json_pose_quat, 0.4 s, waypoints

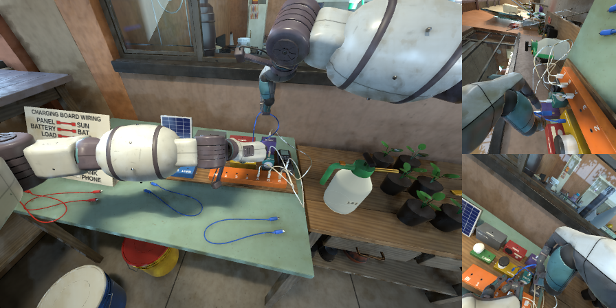R 744 -28 328, 0 0 -100, 100 1 0, 0, tips 24 48 134, 28 64 136, 9 55 80. L 733 2 156, 77 3 -63, -14 98 -12, 11, tips 21 -36 153, 23 -81 155, 9 -55 93. Base. Camera 229 12 587, 75 10 -66, 14 -99 0
{"right": {"position": [0.744, -0.028, 0.328], "rotation": [0.002, 0.704, 0.710, 0.000], "gripper": 0.000, "thumb": [0.024, 0.048, 0.134], "index": [0.028, 0.064, 0.136], "middle": [0.009, 0.055, 0.080]}, "left": {"position": [0.733, 0.002, 0.156], "rotation": [0.428, -0.089, 0.899, -0.026], "gripper": 0.011, "thumb": [0.021, -0.036, 0.153], "index": [0.023, -0.081, 0.155], "middle": [0.009, -0.055, 0.093]}, "base": [0.000, 0.000, 0.000]}

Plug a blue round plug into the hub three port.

{"right": {"thumb": [0.025, 0.053, 0.131], "index": [0.029, 0.061, 0.134]}, "left": {"position": [0.734, 0.002, 0.158], "gripper": 0.004, "thumb": [0.021, -0.041, 0.153], "index": [0.024, -0.075, 0.155]}}
